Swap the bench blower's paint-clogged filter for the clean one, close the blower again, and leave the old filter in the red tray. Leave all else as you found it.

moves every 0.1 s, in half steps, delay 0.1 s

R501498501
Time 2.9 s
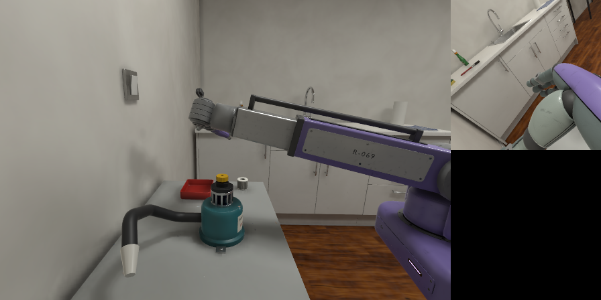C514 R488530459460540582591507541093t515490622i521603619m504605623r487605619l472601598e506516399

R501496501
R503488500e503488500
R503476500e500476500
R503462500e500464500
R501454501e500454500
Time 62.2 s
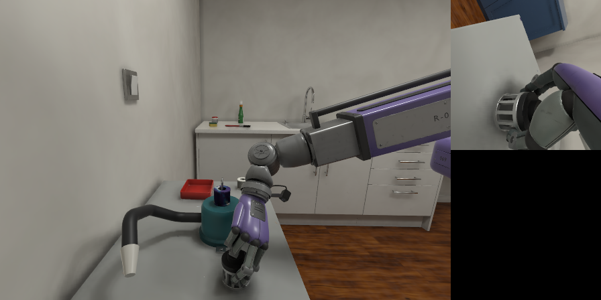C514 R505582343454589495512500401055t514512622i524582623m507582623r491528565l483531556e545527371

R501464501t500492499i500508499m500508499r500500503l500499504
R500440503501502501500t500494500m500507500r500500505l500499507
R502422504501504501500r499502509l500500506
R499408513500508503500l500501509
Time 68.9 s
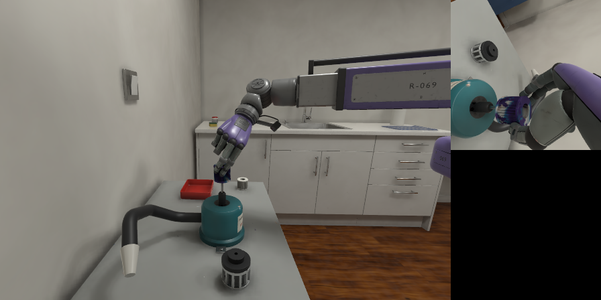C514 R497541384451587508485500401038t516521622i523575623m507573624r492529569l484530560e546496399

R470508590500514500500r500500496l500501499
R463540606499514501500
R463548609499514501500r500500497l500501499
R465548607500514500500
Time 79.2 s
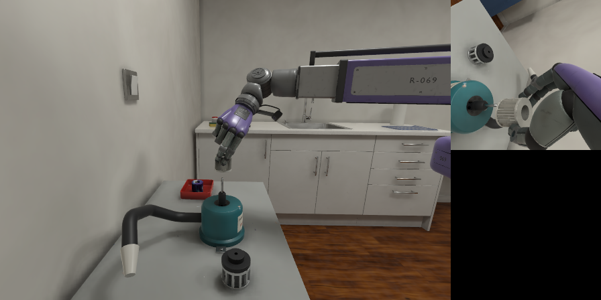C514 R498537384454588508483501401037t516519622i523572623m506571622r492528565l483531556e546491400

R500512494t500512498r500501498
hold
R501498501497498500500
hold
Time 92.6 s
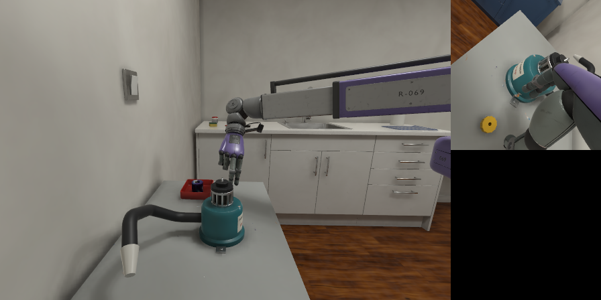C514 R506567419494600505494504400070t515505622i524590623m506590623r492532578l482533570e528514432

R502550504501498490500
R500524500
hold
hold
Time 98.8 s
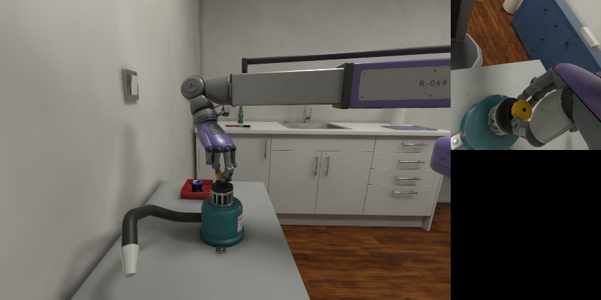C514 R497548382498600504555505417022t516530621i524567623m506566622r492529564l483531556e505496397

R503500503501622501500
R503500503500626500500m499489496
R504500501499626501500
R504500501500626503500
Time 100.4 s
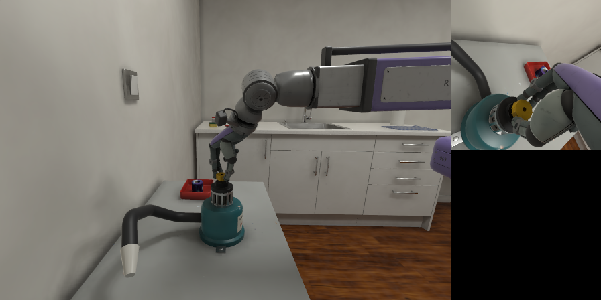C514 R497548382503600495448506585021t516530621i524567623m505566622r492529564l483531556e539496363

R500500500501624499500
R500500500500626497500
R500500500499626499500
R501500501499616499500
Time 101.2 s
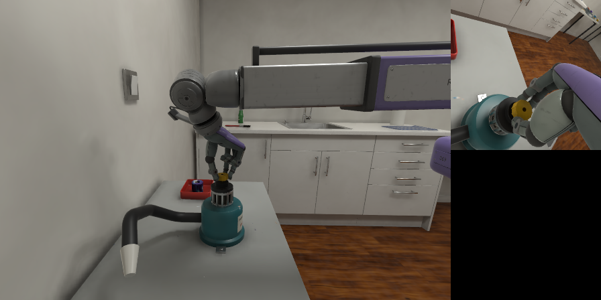C514 R497548382496600497575505566021t516530621i524567623m505566622r492529564l483531556e505496362

Rt501516495i499491498m501492498r500500499
Rt500505498i500497499m500497499
R503500503499496501500t500499500i500501500m499500500r499500500
R503500503499488501500m499501500r499500500
R503500503500450500500i500501500r500500499
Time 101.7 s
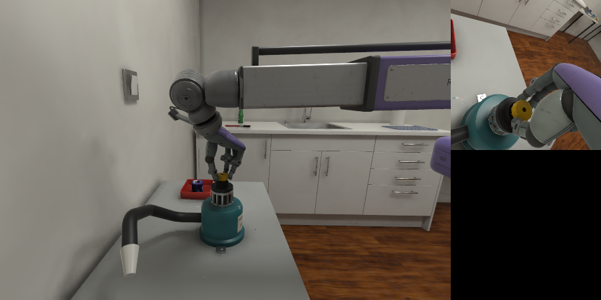C514 R497548382496600496573505568025t516528622i524568623m505567623r492529565l483531556e506496362

R501498501500410500500t500500499i500501500m500502500r500500499
R503498503500382500500t500498500i500503500m500503500
R503496503500376500500t499497500i500504500m501504500
R503498503501376501500t500497500m500503500
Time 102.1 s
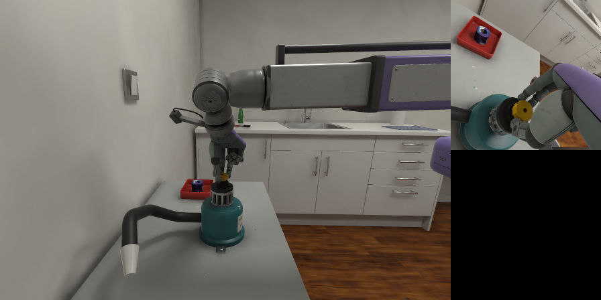C514 R497549382500600494513506599030t516526621i524571623m505570623r492529564l483531556e522496358

R503498500500376503500t500498500m500501500
R503498500499374501500t500499500r500500502l500500502
R501496501499376501500t499499500m501500500r500499505l500499505
R501496501500376503500r500501509l500501507
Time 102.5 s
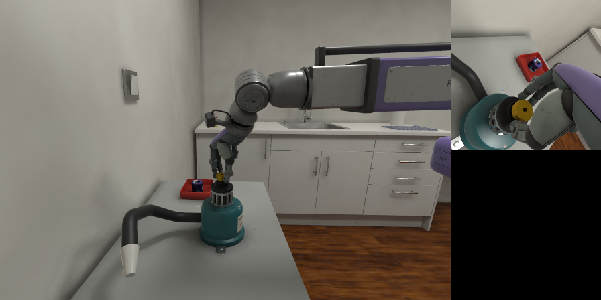C514 R497549382505600496444506583033t516524621i524573623m505571623r492529566l482531557e537496362

R501496501499376504500l500501510
R501496501497378503500i500499500r500502506
R501496501497376503500l500501503
R500496503497376503500r499501503l500501502
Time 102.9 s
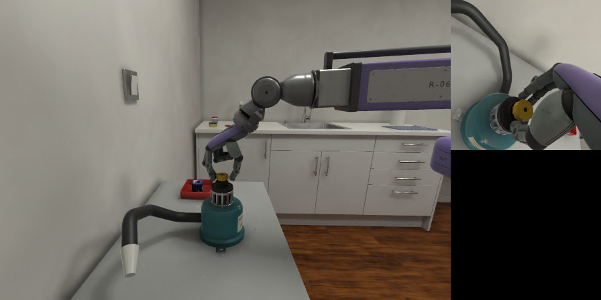C514 R497549382507600501400507504033t515523621i524572623m506572623r492530575l482531567e546496380

R499496501497376503500r499501503l500501502
R499496501497376500500
R500496500497376500500l500501502
R501496501497376500500l500500502
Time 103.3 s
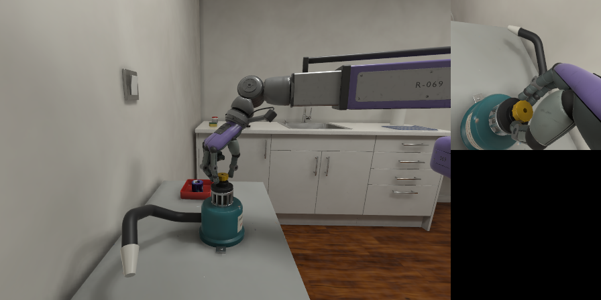C514 R497549382505600505423507437033t515523621i524572623m506572623r491531578l482532569e540496392

R501496501497378500500
R501496501499376499500
R501496501497376497500
R501498501497374497500
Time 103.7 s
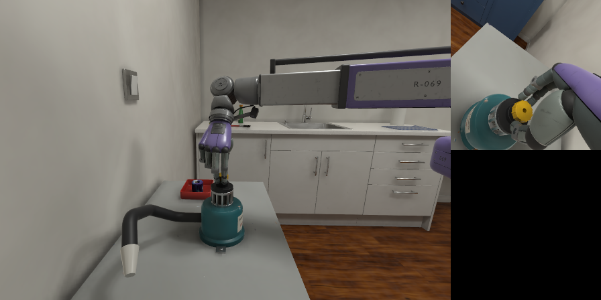C514 R497548382499600507494506400033t515523621i524572623m506572623r491531579l482532570e522496400

R501498501497384497500
R503496500500424497500
R501496499500466497500
hold
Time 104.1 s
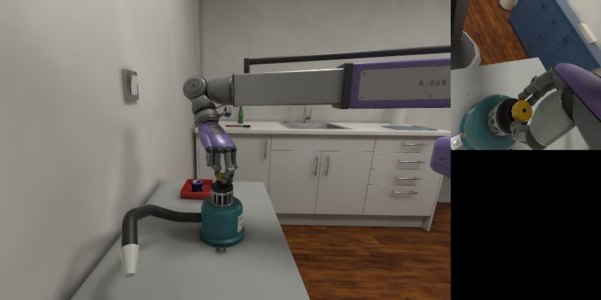C514 R497548382497600504556505417033t515523621i524572623m506572623r491531579l482532570e505496395

R501498501500498500500
hold
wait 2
Rt500502501i500497500m500497500
Rt500504501i500495500m500495500
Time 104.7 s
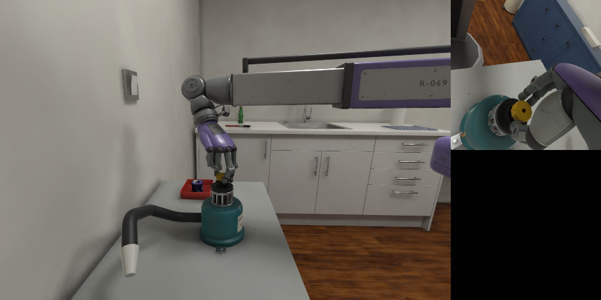C514 R497548382497600504557505418033t515523621i524572623m506572623r491531579l482532570e504496395

Ri500495500
Rt500505500i500495500m500495500
Rt500503500m500495500
Rt500502499i500499500m500499500
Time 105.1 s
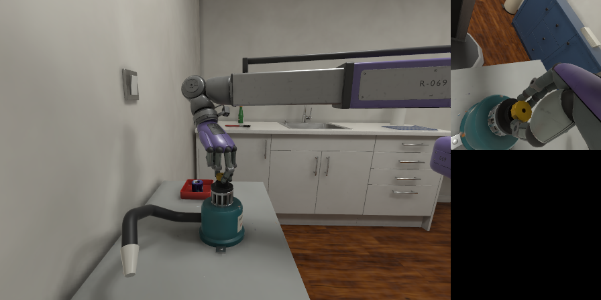C514 R497548382497600504557505418025t515526623i524567623m506567623r491531579l482532570e504496395

Rt501510497i499495499m500496498r500499498l501500499
Rt502519494i498491498m500492497r500499496l501499497
Rt502524491i498488497m500489495l502499496
Ri498488497r500499496l502499496
R503498500500526500500i498487497m499488496r500499496l502500496
R503498500500570500500r500499496l501499496
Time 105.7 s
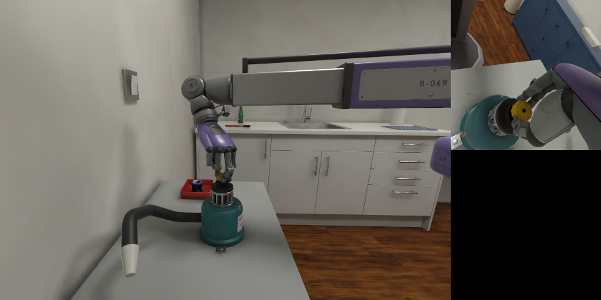C514 R497548382497600505553505415022t515529622i524566623m506565622r491530574l483531565e505496396

R501498501500606500500t503523491r500499496l501499496
R501498501500622500500r500499496l501499496
R501498501500624503500r500499496
R501498501500626503500r500499496
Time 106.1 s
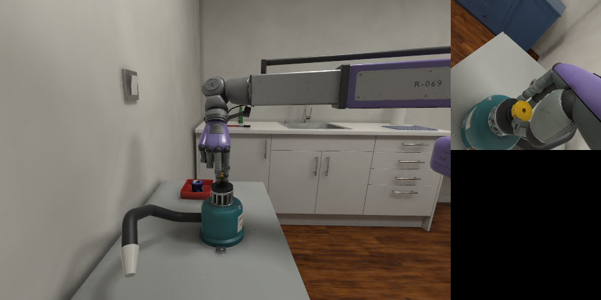C514 R497548382502600505480506402021t515529622i524566623m506565623r491529570l484530560e522496400

R501498501501624501500r500499496l500501499
R501498501501624501500
R501498501501624501500r500500496l500501499
R501498501503624503500
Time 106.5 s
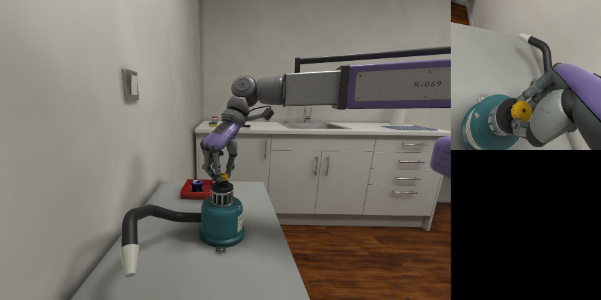C514 R497548382506600502414506449021t515529622i524566623m505565623r492528567l484531558e540496392

R501498501503624503500
R503498500503624503500
R503498500501624501500m500489495r500500497
R501498501503624500500
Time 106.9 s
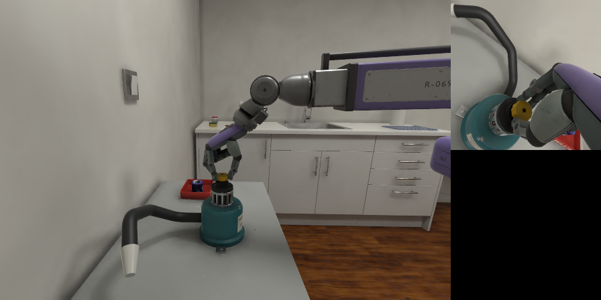C514 R497548382506600497404506529021t515529622i524566623m505565623r492528566l484531557e547496376

R501498501503624500500
R501498501503624500500
R501498501503624500500
R501498501503624500500
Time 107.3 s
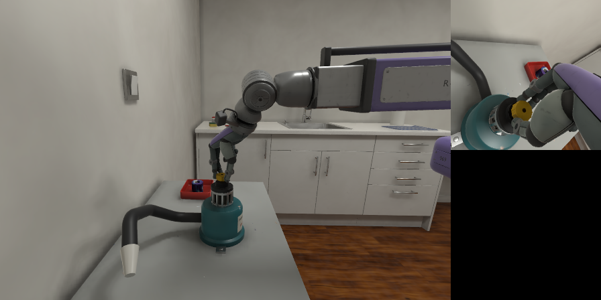C514 R497549382502600494457506590021t515529622i524566623m506565623r492528565l484531557e537496362

R501498501501624499500
R501498501500626497500
R501498501500626497500
R503498500500624497500
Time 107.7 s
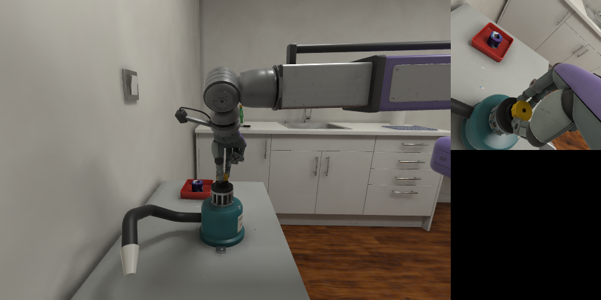C514 R497549382497600494529506596021t515529622i524566623m506565622r492528565l484531557e522496358

R501498501501598496500
R501498501500556497500t502522492
hold
hold
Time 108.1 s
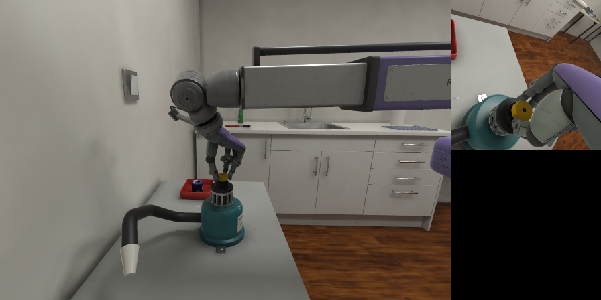C514 R497549382496600497574505567021t515529622i524566623m506565622r492528565l484531557e506496362

hold
Rt501511497i499493499m500494498r500500499l500500501
Rt501500500i500501500m500499500r500501500l499500500
R501498501500498500500t500499500m500501500r500500499l501500500
R501498501500488500500i500501500r500500499l501500500
R501498501500450500500t500500499m500501500r500499500l501500500
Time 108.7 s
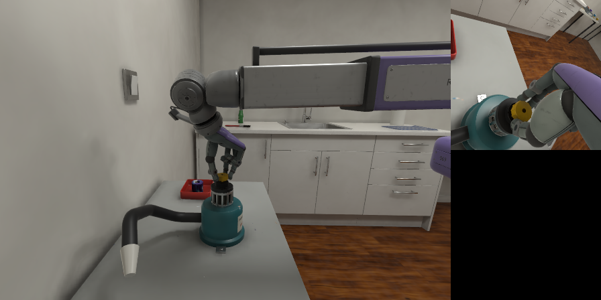C514 R497548382496600497574505567025t515527622i524567623m506567623r492528565l483531557e506496362

R501498501500410500500t500499500i500501500m500501500
R503498500500384500500t500495500i500505500m500505500r500500501l500500501
R501498501500376500500t500495500i500505499m500506499r500502505l499500505
R501498501500376500500t500497500m501505500r500501506l500499507
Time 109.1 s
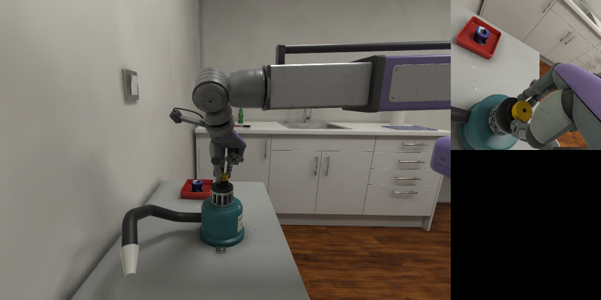C514 R497549382500600494513506599033t515523622i524571624m506571623r492528567l483531558e522496358

R501498501499376501500i500501499m501501500r500500505l499501509
R503498500499376501500r499502507
R503496503500376503500l500501504
R501496501500376503500r499502504l500501502
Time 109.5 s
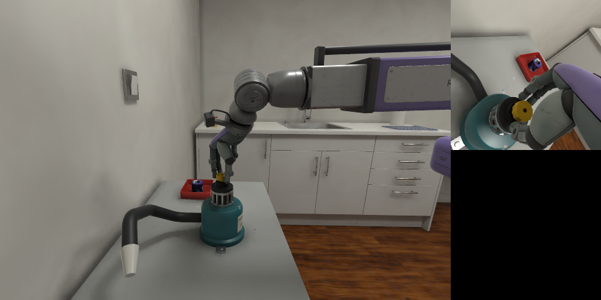C514 R497549382505600496435506576035t515522622i524572623m507572623r491530576l482531566e540496365

R503498503497378503500r500501502l500501505
R501498501497378503500
R501496501497378503500l500501502
R500496503497376503500l500500501
